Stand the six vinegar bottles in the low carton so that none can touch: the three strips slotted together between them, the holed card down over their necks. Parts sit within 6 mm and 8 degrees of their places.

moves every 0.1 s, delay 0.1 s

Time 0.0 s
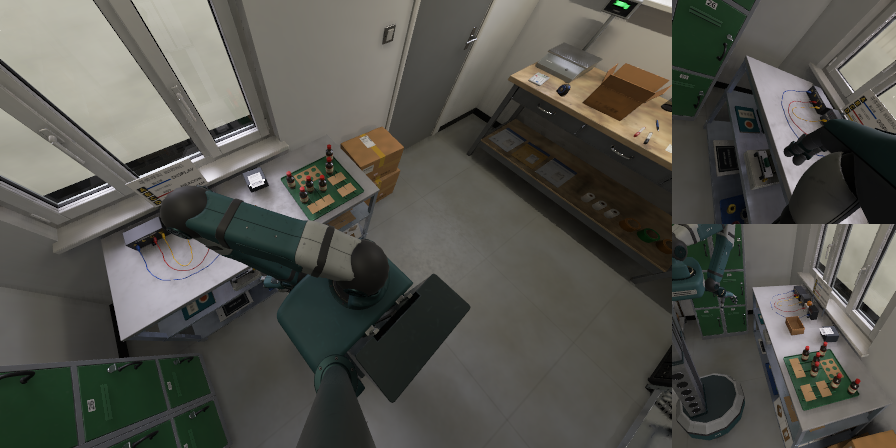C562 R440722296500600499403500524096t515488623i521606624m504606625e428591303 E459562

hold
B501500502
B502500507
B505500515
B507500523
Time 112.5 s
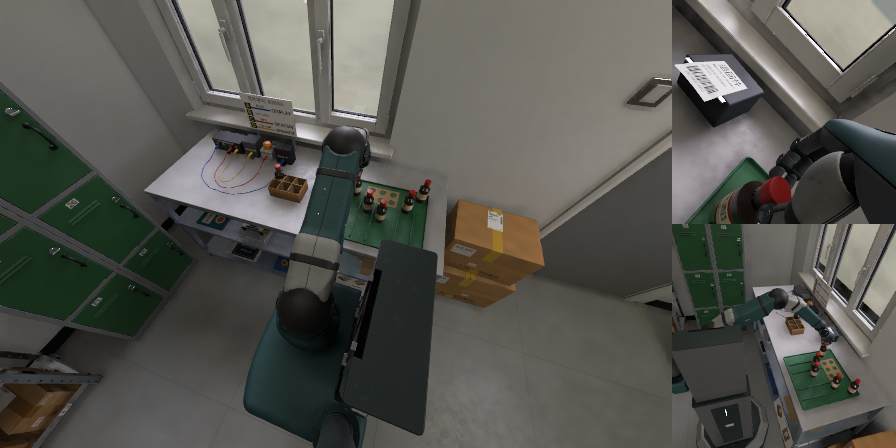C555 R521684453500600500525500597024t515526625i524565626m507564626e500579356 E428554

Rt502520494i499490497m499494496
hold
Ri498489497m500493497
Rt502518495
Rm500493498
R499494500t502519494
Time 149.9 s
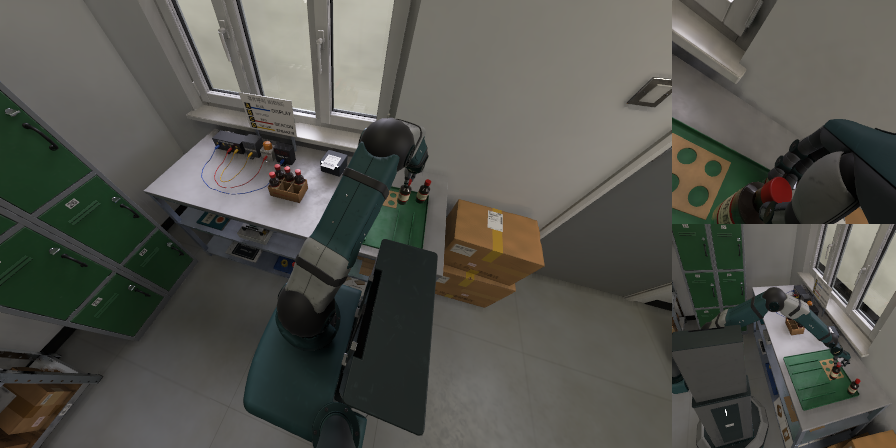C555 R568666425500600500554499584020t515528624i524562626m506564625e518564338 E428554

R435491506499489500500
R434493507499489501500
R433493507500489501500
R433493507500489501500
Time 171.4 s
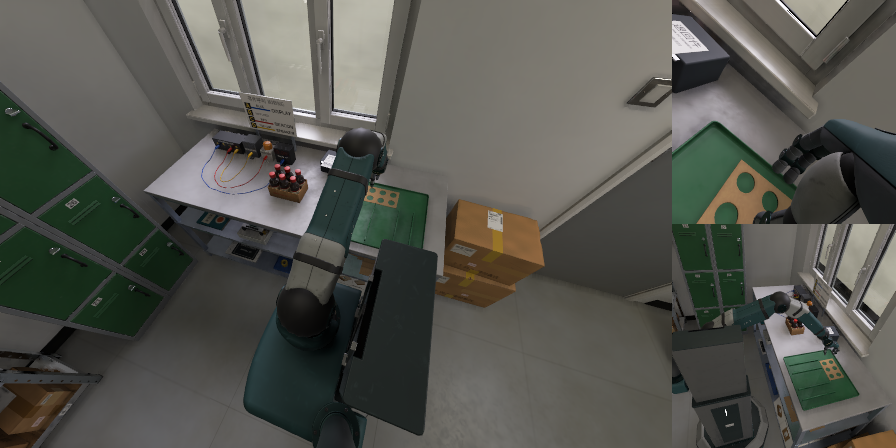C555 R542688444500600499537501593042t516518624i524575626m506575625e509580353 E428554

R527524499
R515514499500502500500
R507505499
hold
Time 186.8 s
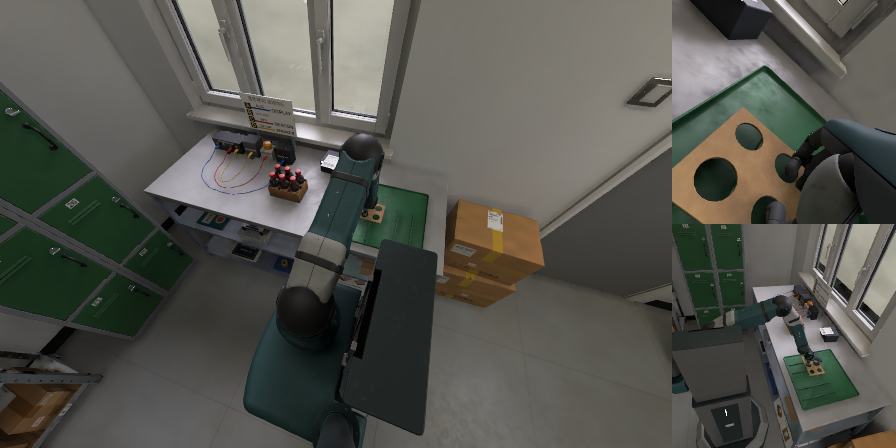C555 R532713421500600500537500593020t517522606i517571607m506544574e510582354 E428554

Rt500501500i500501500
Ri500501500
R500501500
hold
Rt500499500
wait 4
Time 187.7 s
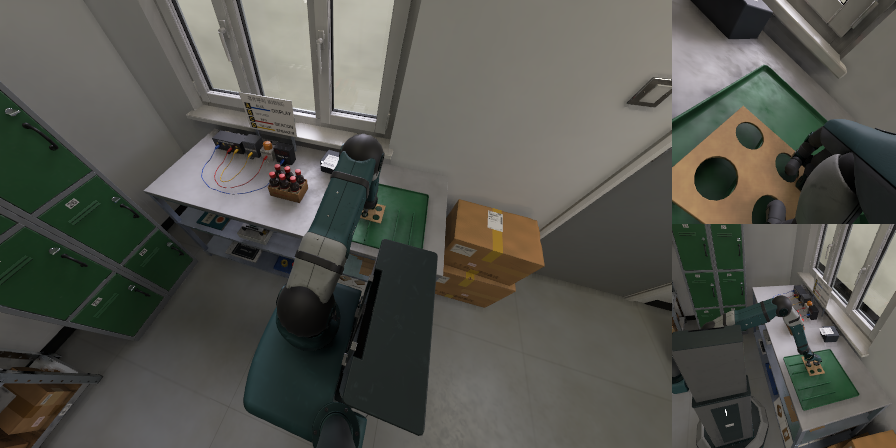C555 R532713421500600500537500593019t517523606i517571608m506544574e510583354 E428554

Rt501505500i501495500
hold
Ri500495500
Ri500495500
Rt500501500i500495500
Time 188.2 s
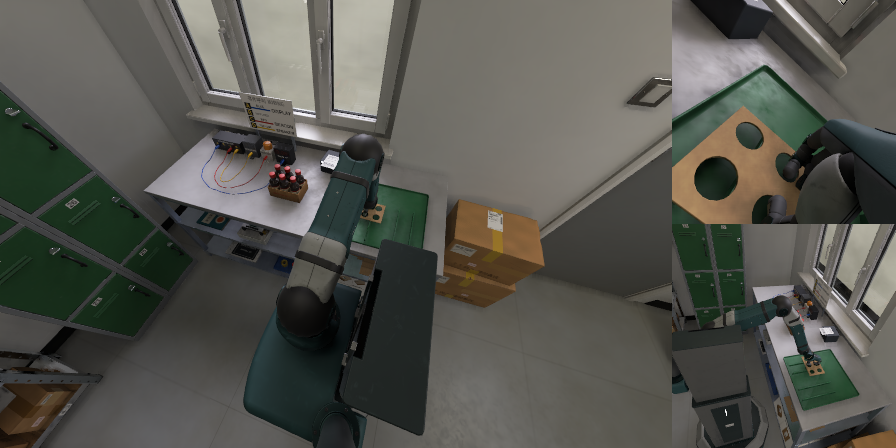C555 R532713421500600500537500593012t518528606i517565608m507544574e510583354 E428554

Rt500502500i501495500
Rt500503500i501495500
Rt500504500i501495500
Rt500504500i500495500
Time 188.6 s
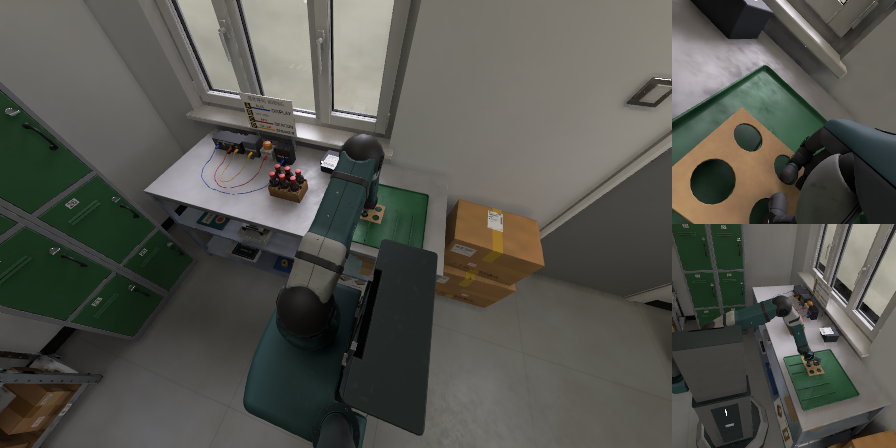C555 R532713421500600500537500593006t518530606i519559608m507544574e510583354 E428554

R500501499t500504500i499500500
Rt500503500i500501500
Rt500503500
Rt500503500
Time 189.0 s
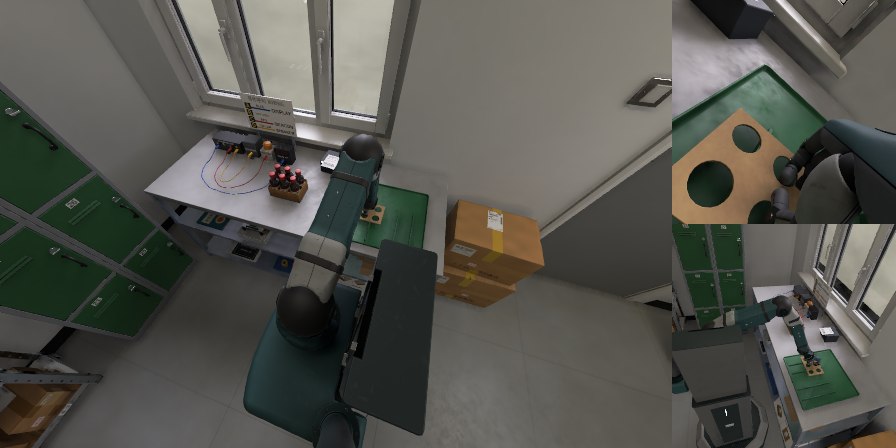C555 R532713421500600500537500593001t518535606i518558608m507544574e510583354 E428554

Rt500499500i500498499
Rt500501499i500495498m500500497
hold
Rm500500497
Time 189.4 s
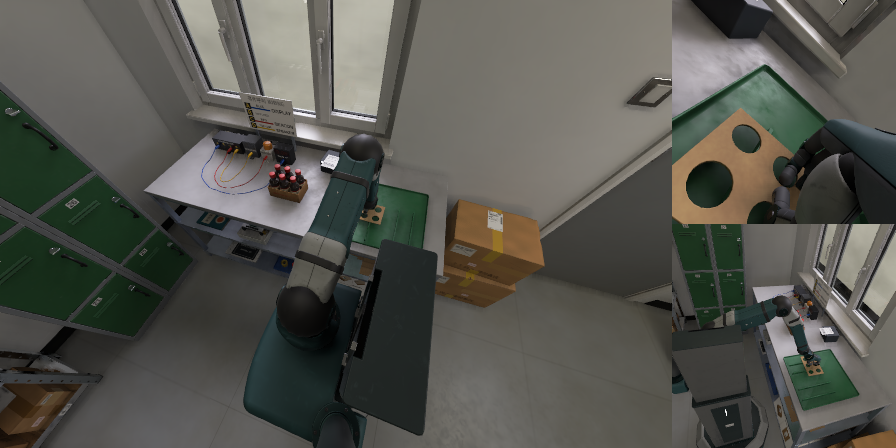C555 R532713421500600500537500593000t518537605i519554607m507544572e510583354 E428554

Rt500502500m500500497
Ri500498500m500500497
Rm500500497
Rt500502500i500498500m500500497
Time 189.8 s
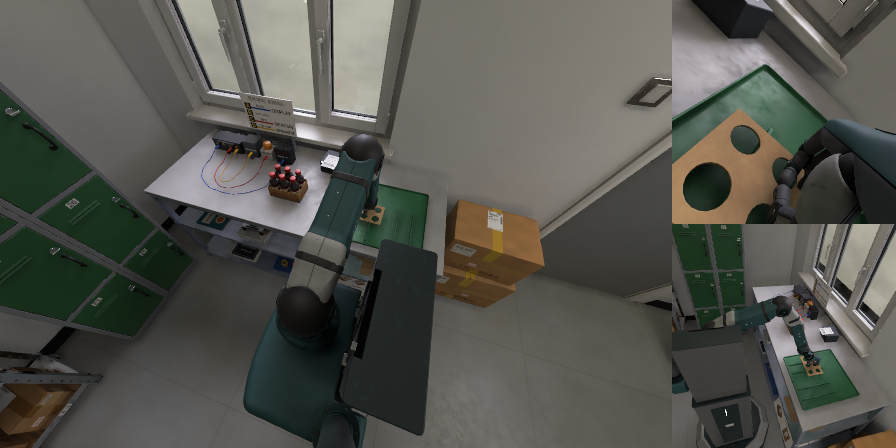C555 R532713421500600500537500593000t518538605i519552606m507544569e510583354 E428554

R499501500m500500497
Ri500498500
R500501500t500502500m500501498
hold
R500498500
R500494500t500503499i500498499
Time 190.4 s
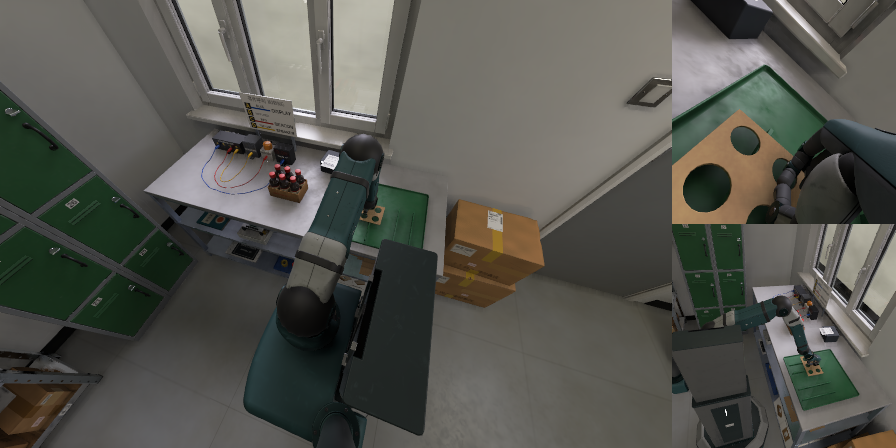C555 R532713421500600500537500593000t517539605i519551607m507545564e510583354 E428554

R500491500t501503499
R500490500
R500491500
hold
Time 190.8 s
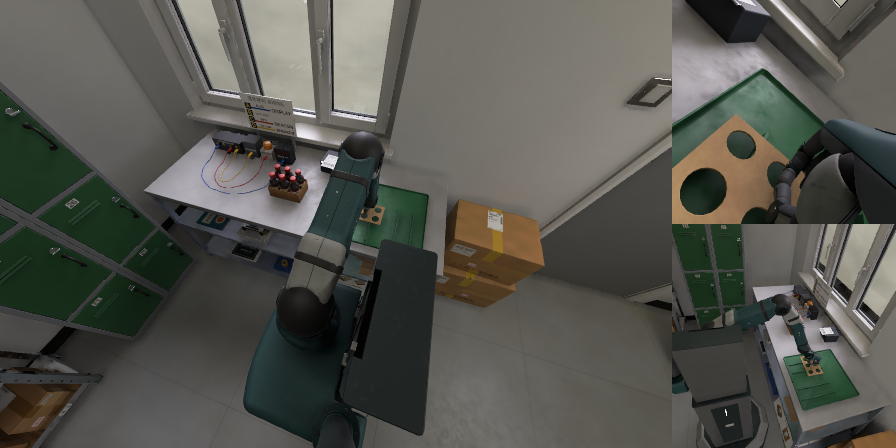C555 R532710421500600500537500593000t518540606i519551607m507545564e509580353 E428554

hold
R500500500
Rt500500499i500501500m500499501
Rt500493502i499509501m500500502
Rt499488501i498516501m499500505
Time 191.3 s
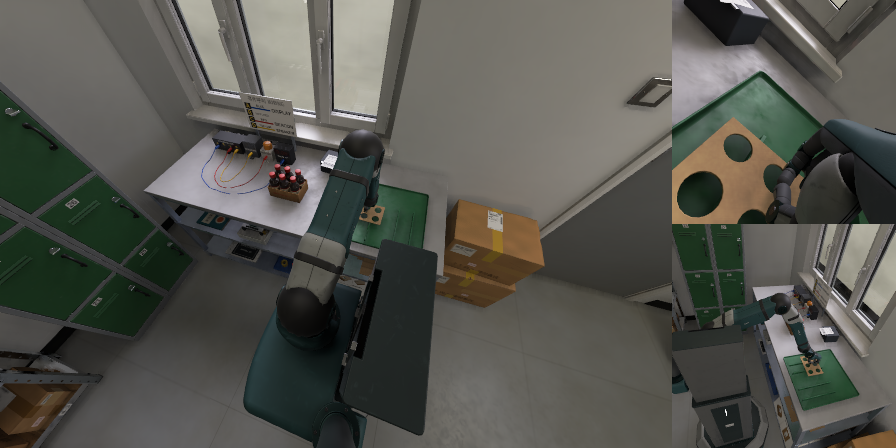C555 R532709421500600500537500593000t518539606i519552607m507544565e509579353 E428554

Rt499488501i498516501m500499504
Rt500490501m500500506
Rm500500505
Rt500497499m500500504
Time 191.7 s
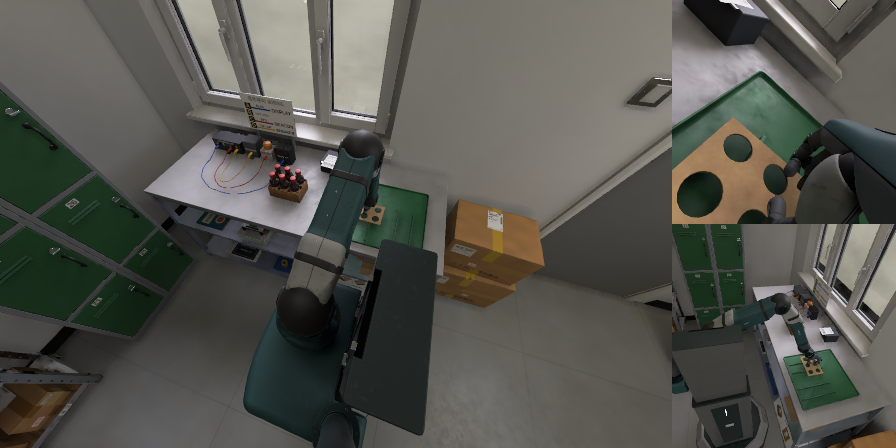C555 R532709421500600500537500593016t517526607i517569608m507544571e509579353 E428554

Rt500499499
R500494500
R500485500
R500477500
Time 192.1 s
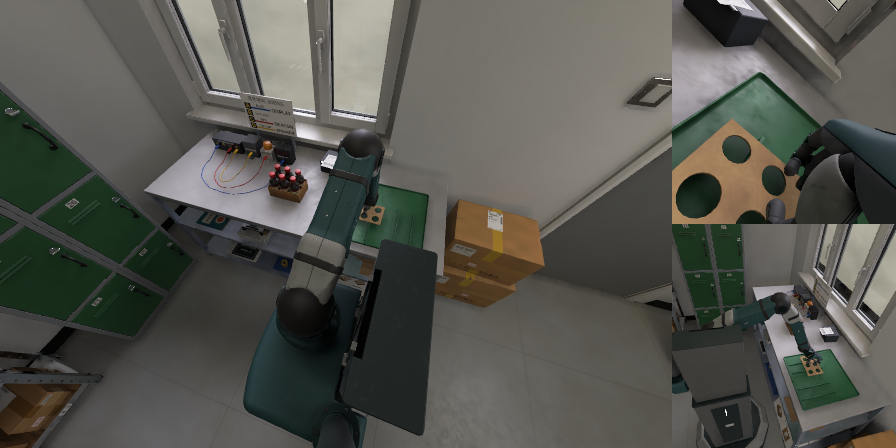C555 R532707421500600500537500593018t517524606i517570608m507544574e509579352 E428554

R500473500
R500470500
R500469500
R500473500
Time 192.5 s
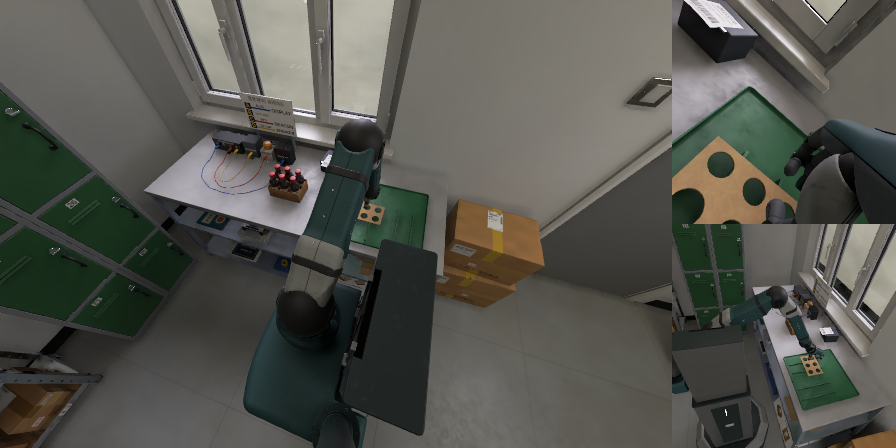C555 R532696421500600500537500593018t517524606i517570608m507544574e507570348 E428554

R500478500
R500486500
hold
hold
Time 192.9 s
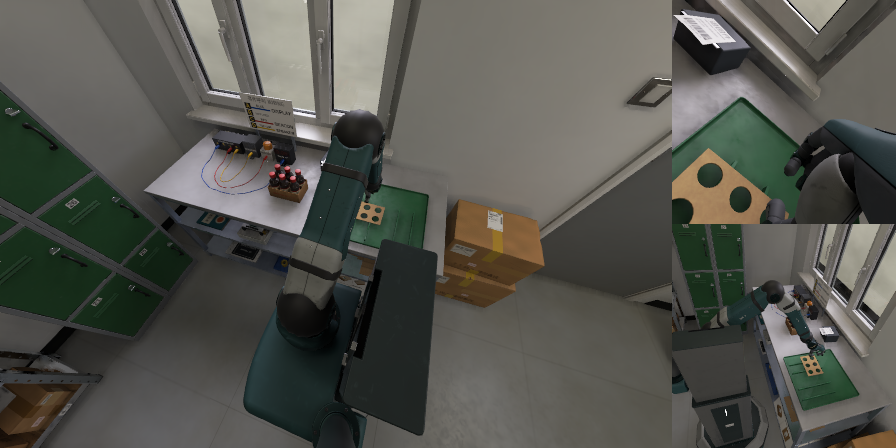C555 R532688421500600500537500593018t517524606i517570608m507544574e506564344 E428554

hold
hold
Rt500499502i500502503m500500502
Rt500492511i500511512m499502516
Rt502480517i502524517m498518538
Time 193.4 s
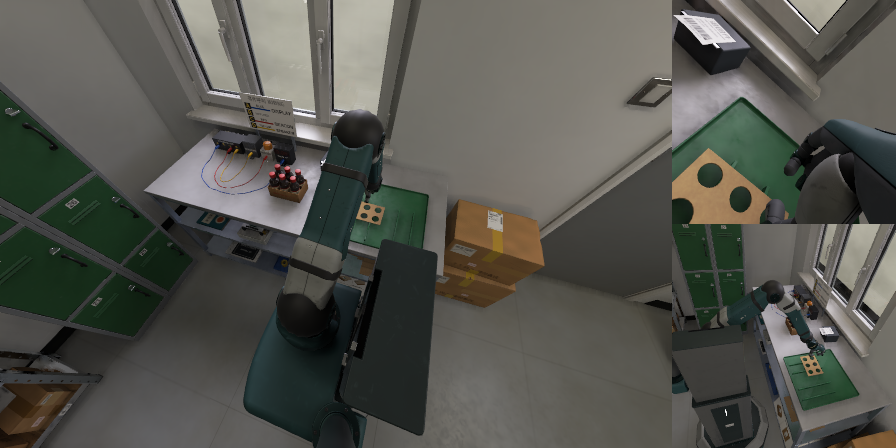C555 R532688421500600500537500593020t517523608i517572611m506544576e506564344 E428554

Rt499470514i503530511m499549546
Rt500473505i506521502m501557531
Rt497485500i506509499m502539511
Rt498493498i504502499m501520500
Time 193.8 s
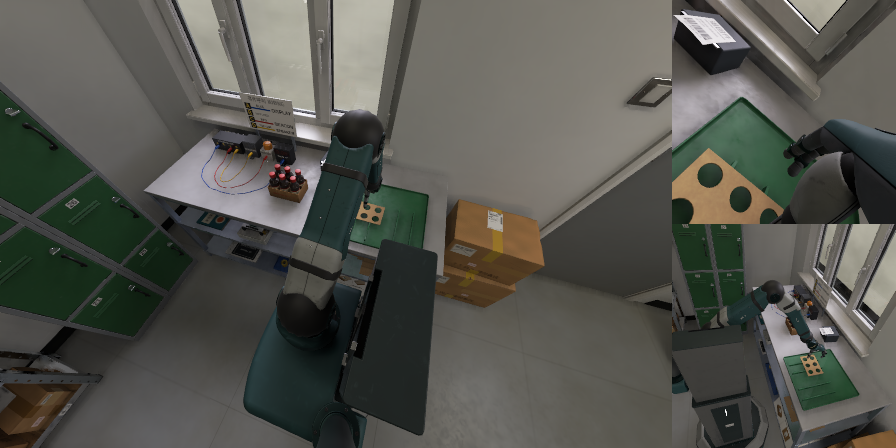C555 R532688421500600500537500593092t517492624i521603625m506594626e506564344 E428554

hold
Rm500504500
R499500500t500505501i500499500m500497500
R494502502500499500500t500515501i500491499m500487500
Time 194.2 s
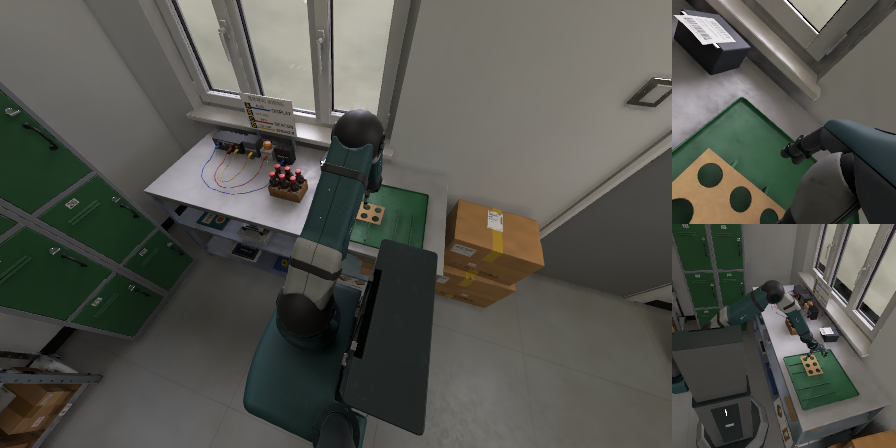C555 R532688421500600500537500593096t515488623i524601626m506606625e506564344 E428554

R486506504500498500500t500509501i500492499
R479510505501497501500t500506500i500493498m500495500
R474512506501497501500t500504500m500496500
R472512507501496501500t500506500i500500501
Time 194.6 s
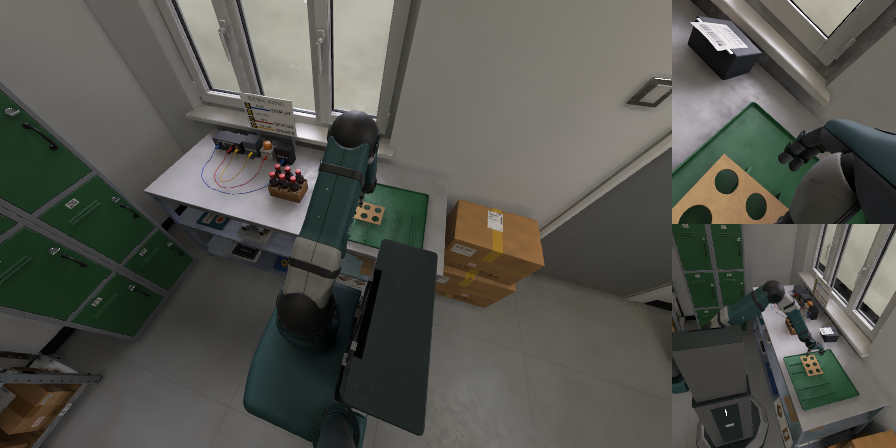C555 R525691422499600501534500594078t515500624i523591625m506594625e504565346 E428554

R471513508501496501500t500502500i500500501
R471513508501496501500
R471513508500496501500
R475515507500496501500
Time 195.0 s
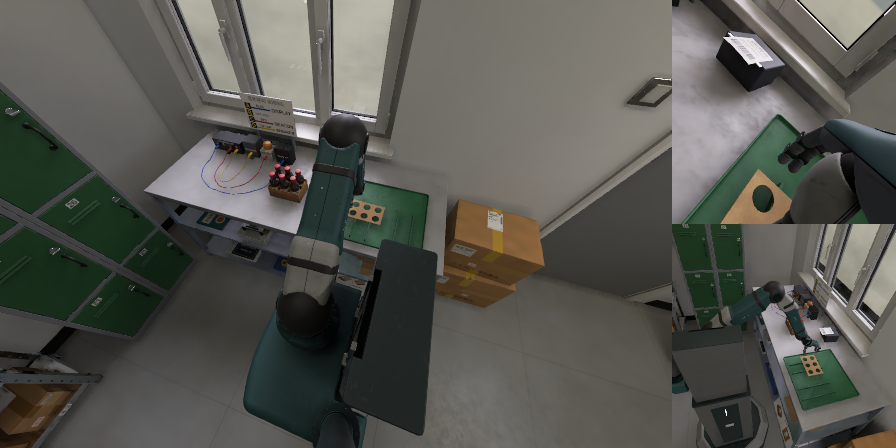C555 R514696425498600501528499596073t515503624i523591626m506591625e499569350 E428554

R480518505501497501500
R487519503
R494519501
R498518500
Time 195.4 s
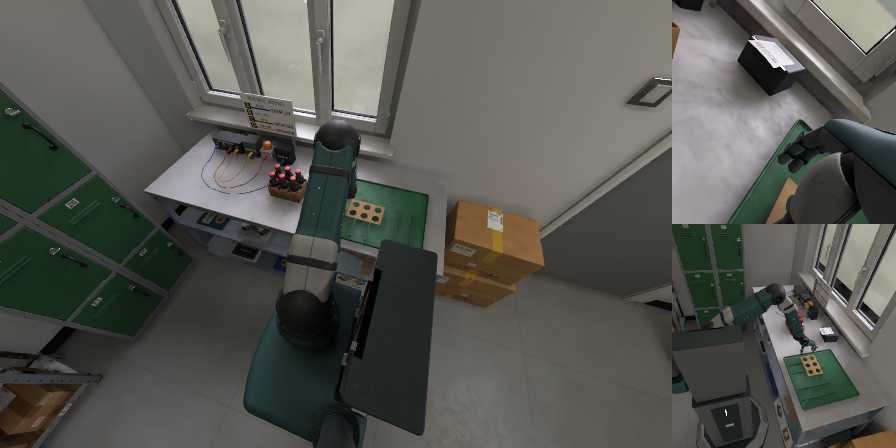C555 R507704427497600502525499597073t515503624i523591626m506591625e496574354 E428554

R500518499
R503513499500500499500
R506506498
R508501497499500499500
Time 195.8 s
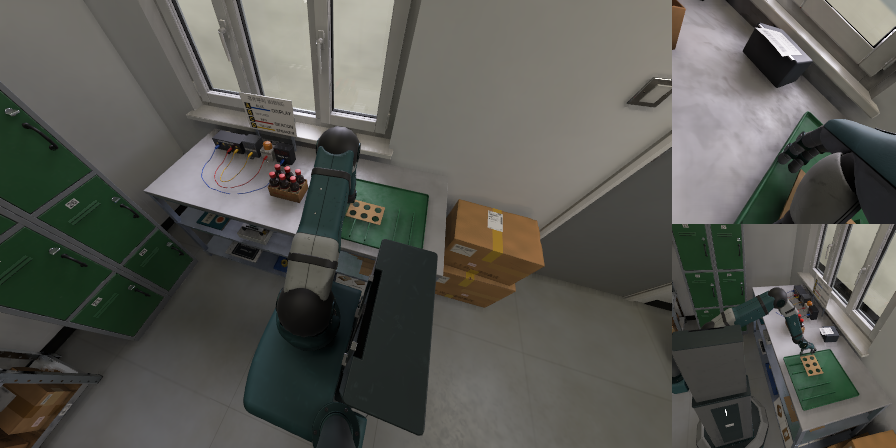C555 R507710427497600502525499597073t515503624i523591626m506591625e497580357 E428554

R508500496499500499500
R508500497
R508500497500500499500
R506499498
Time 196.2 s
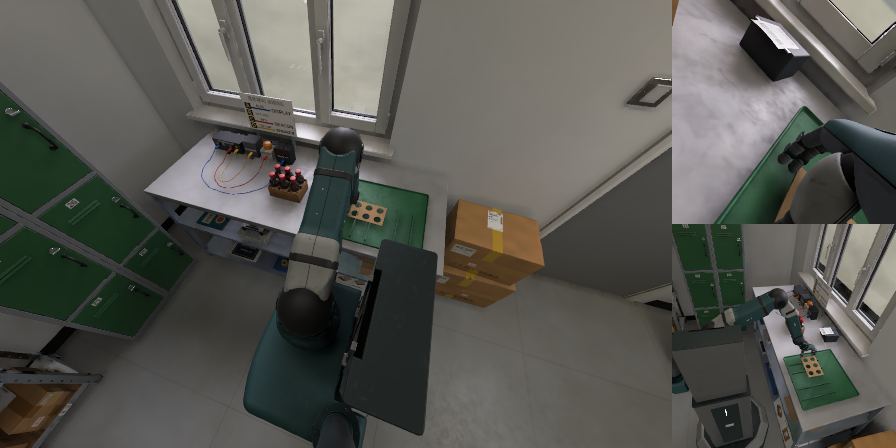C555 R511710426499600501525499597073t515503624i523591626m506591625e499580356 E428554

hold
hold
Rt500503500m500497500
Rt500512500i500490499m500488500
Rt500512500m500488500
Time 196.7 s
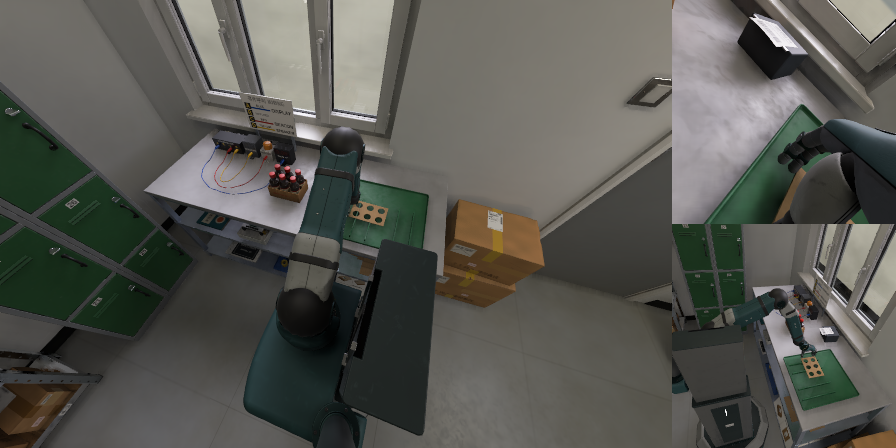C555 R512710425499600501525499597072t515503624i523591626m506591625e499580356 E428554

Rt500511500i500490500m500488500
Rt499500500i500499500m501500500
Rt500504500i500497500m500499500
Rt500503500i500495500m500495500
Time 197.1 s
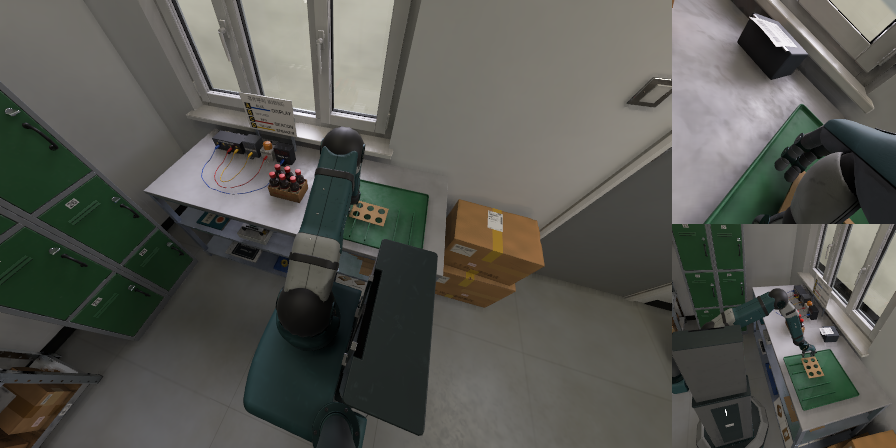C555 R512710425499600501525499597048t515515624i523580625m506578625e499580356 E428554

Rm500495500
Rt500504500i500495500m500496500
Ri500499500m500499500
Rt499500500i500499500
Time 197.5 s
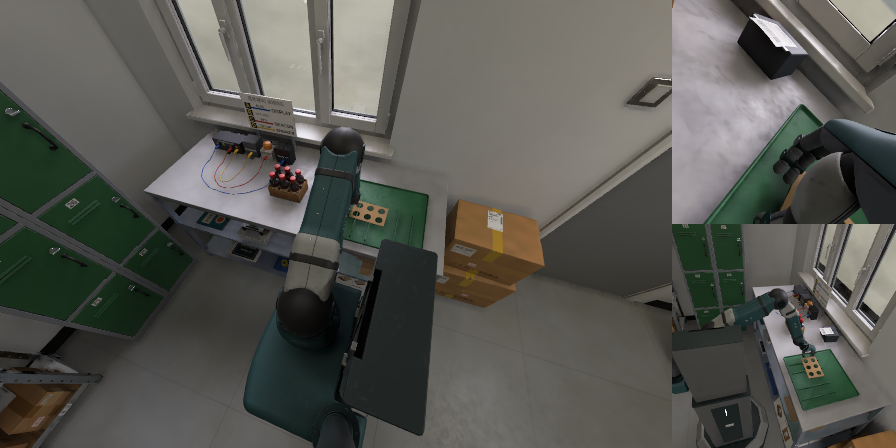C555 R512710425499600501525499597041t515519624i523575625m506574625e499580356 E428554

Rt500502500i500498500m500499500
Rt500501500i500499500
R499494500500499500500t500501500
R497485501
R499473496500500500500
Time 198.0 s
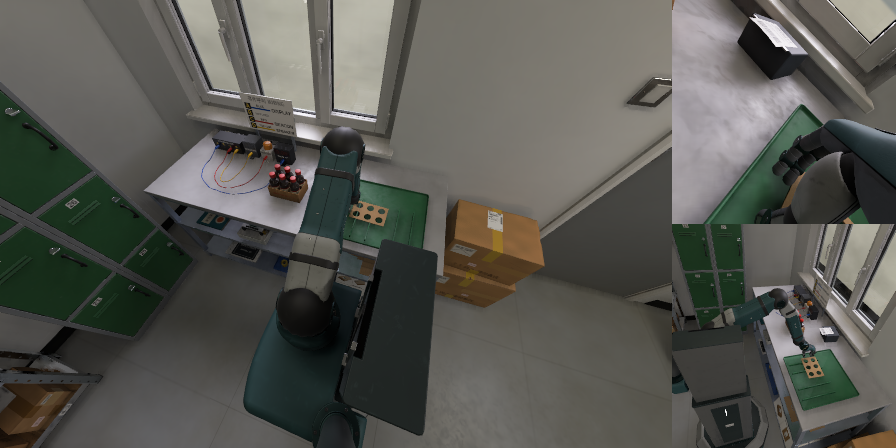C555 R511709425499600501525499597037t515521624i523573625m506573625e499579356 E428554

R502464488500501500500
R505466483500509506500
R507474483499520513500
R508486486499528518500
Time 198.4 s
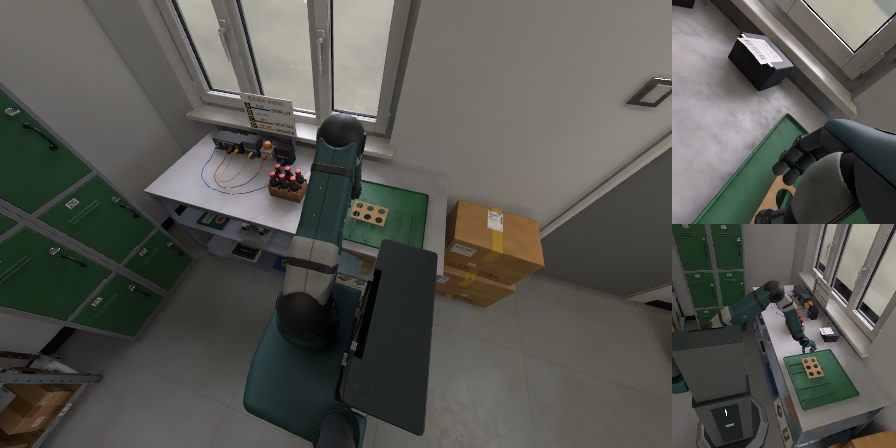C555 R512696421497600502530499596037t515521624i523573625m506573625e498568350 E428554

R508495489499531520500
R508500491499533521500
R508501491499534521500
R508501490499534520500
